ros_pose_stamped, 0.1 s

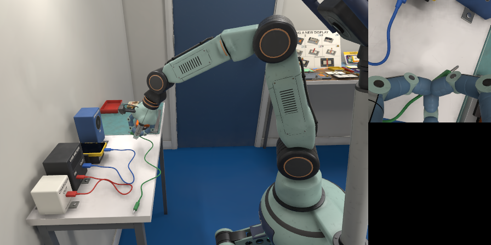R 506 -166 58, 44 -14 -89, -12 -99 9, 0, tips 0 -4 133, 7 5 130, -7 6 133. Base. Camera 352 607 516, -3 -88 -47, -100 4 -2
pose: {position: {x: 0.5057, y: -0.1655, z: 0.0584}, orientation: {x: 0.971, y: -0.049, z: 0.228, w: 0.059}}
gripper: {position: 0.0000}
thumb: {thumb_x: 0.0000, thumb_y: -0.0040, thumb_z: 0.1335}
index: {index_x: 0.0072, index_y: 0.0052, index_z: 0.1298}
middle: {middle_x: -0.0068, middle_y: 0.0059, middle_z: 0.1333}
base: {forward: 0.0000, left: 0.0000, turn_left: 0.000}

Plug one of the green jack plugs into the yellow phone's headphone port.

pose: {position: {x: 0.5195, y: -0.1515, z: 0.0546}, orientation: {x: 0.967, y: 0.056, z: 0.250, w: 0.014}}
gripper: {position: 0.0196}
thumb: {thumb_x: 0.0000, thumb_y: 0.0170, thumb_z: 0.1135}
index: {index_x: -0.0128, index_y: -0.0078, index_z: 0.1088}
middle: {middle_x: 0.0202, middle_y: -0.0121, middle_z: 0.1033}
